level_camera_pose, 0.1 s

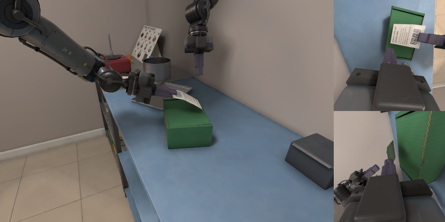R 16 268 613, 96 26 8, -26 97 -2, 0. L 115 216 686, 3 93 -38, -100 0 -8, 0. Base. Camera 425, -1 48 88, 100 2 0
R504567403596526508474597498000 L529554421503593462400500492000 B500500500

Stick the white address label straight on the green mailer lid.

R505570403596526508474597498000 L528558419503592461400500492000
